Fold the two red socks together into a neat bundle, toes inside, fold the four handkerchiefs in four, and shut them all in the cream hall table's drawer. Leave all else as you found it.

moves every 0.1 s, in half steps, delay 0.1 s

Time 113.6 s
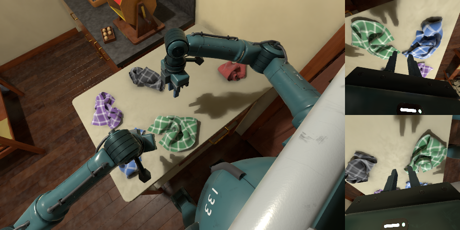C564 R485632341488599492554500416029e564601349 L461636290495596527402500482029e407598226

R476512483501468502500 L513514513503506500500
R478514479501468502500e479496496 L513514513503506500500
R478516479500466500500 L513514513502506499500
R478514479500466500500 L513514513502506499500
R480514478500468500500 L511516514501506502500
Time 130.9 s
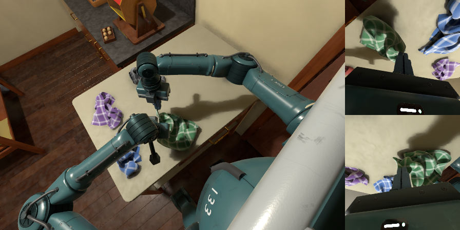C564 R470642332498599489597499477002e544604342 L472641303501596528400500504002e413603241

R514468525503532498500e516478511 L494466502497502500500
R514468525504532499500e521466514 L494466505498504501500
R516466523505530504500e528464516 L493466511498504504500
R518466524506530505500e529472515 L494466515498502507500
R520464525506530505500 L491464517499502508500e508468519
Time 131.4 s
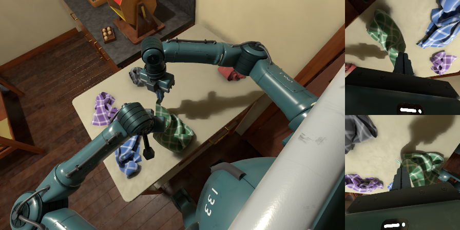C564 R474633339495600494587501450002e549598346 L470632304500597526400498506002e413598243

R520464522506530505500 L489464519501502507500
R518462524508530504500 L489464519501502507500
R520466525508530504500 L491464517499502508500
R520464525506530505500 L491462517500502510500
R521464524506528505500e525476509 L492464519502502509500
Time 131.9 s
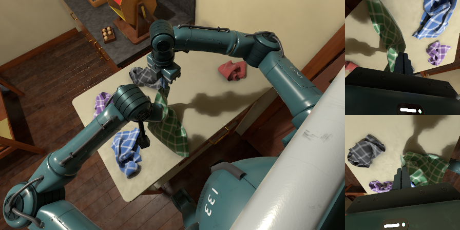C564 R479623345489599503569509428002e556592348 L467622309493597525401491508002e415590248

R520464525508530504500e528462506 L489464519501502507500e507462509
R520464525508530504500e525466506 L491464517499502508500e506448505
R521462524506530505500 L489462519499502508500e506454505
R521464524506530505500 L491464517501502507500e508460504
R520466525509530505500e521470501 L489464519501504507500e510456503
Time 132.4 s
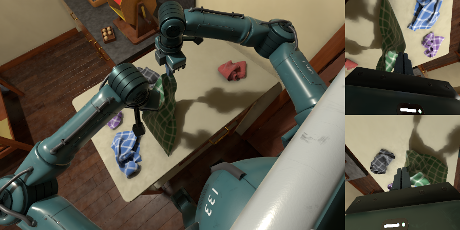C564 R485613352487598513546517413002e562585350 L464612314487596525402484510002e417580251

R518464524509528505500e524460499 L490464520501504507500e512458506
R520462520506528508500e524466499 L491462525503502508500
R519460515503528510500 L489460529503502508500
R518458514503526513500 L489458531504502505500
R520456512503526513500 L489456534505502504500
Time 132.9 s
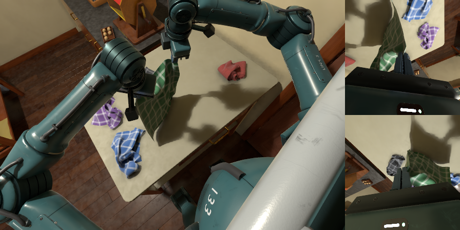C564 R490603357484596522519525405002e568577350 L461602321481594527403477512002e420571253

R520458512503526513500 L489458534506502505500
R518458514503526513500 L487458533505502506500
R518458514504526512500 L489458531505504506500
R520458512504526512500 L490456533506504505500
R520458512503526513500e524474494 L490456533506502505500
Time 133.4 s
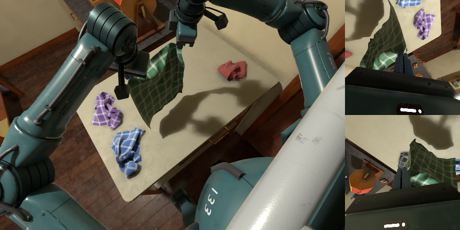C564 R495591361478593530493529405002e574573350 L458590330478592532405473514002e425565256

R518462514503526513500e527466492 L489462531505502504500
R512474509502516509500e518476494 L492476519502502503500
hold
hold
hold
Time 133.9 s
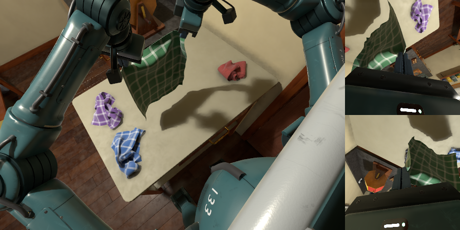C564 R498585363476591534477529407002e579568349 L457584335477591535406470514002e428562258

hold
hold
hold
hold
hold
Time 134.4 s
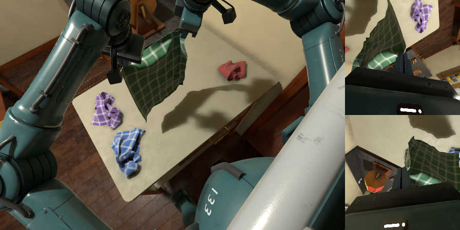C564 R498585363476591534477529407002e579568349 L457584335477591535406470514002e428562258

hold
hold
hold
hold
hold
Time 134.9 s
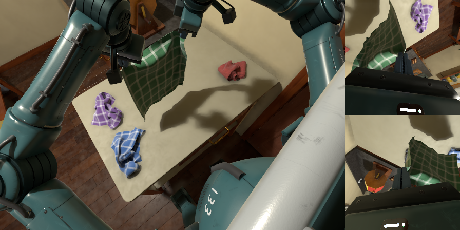C564 R498585363476591534477529407002e579568349 L457584335477591535406470514002e428562258

hold
hold
hold
hold
hold
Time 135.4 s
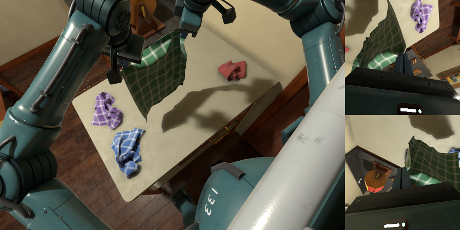C564 R498585363476591534477529407002e579568349 L457584335477591535406470514002e428562258

R499506506501488502500 L498506504500512500500
R499512511501476502500 L495512509503524500500
R497514512501472502500 L493516511503528500500
R497514512501472502500 L495516509503530500500
R499514511500472503500 L495516509502530499500
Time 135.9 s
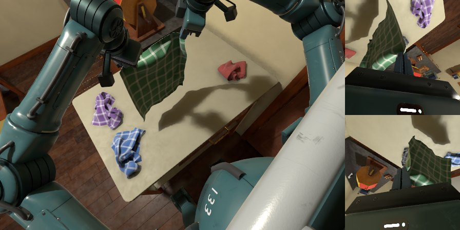C564 R498587365470590530493530405002e581571349 L456586337483590540409470529002e426564257

R499514511500472503500 L495514509502528499500
R498514514501470502500 L493516508503528500500
R497514512502470503500 L493516508503530500500
R499514511500472503500 L493514508502530499500
R500514513500472503500 L493514511502528499500e489510489
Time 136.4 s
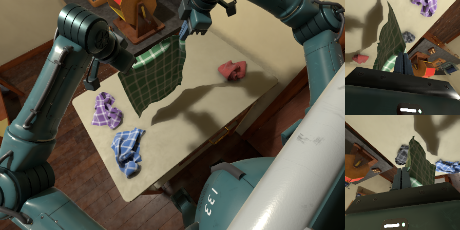C564 R497591368460589521518530406002e585576350 L454591339496589545420470552002e421570254

R499512511501470502500 L495516509503528500500e490510490
R500514510501470502500 L493516508503530500500e491518495
R499514511501472502500 L492516506502530499500
R499512511501474502500 L495514506500526500500
R501508507501484502500 L498508504501516502500
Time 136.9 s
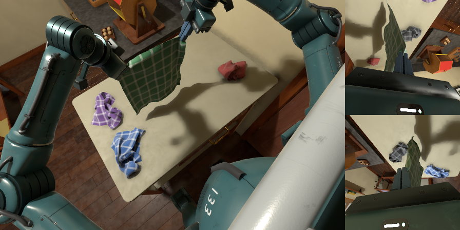C564 R497595371455589510542531415002e587580350 L452595341509588546437469571002e419575252

hold
hold
R500500500500500500500
hold
hold
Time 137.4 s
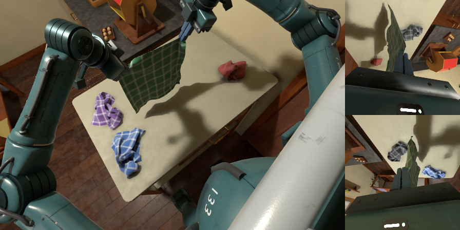C564 R497595372454588508545532417002e587581351 L452595342511588546440469574002e418576252

hold
hold
hold
hold
hold
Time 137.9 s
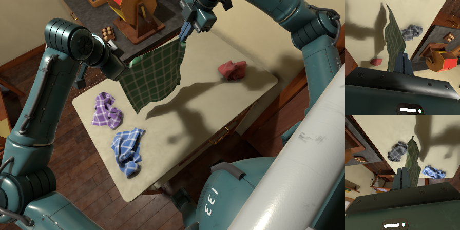C564 R497595372454588508545532417002e587581351 L452595342511588546440469574002e418576252

hold
hold
hold
hold
hold
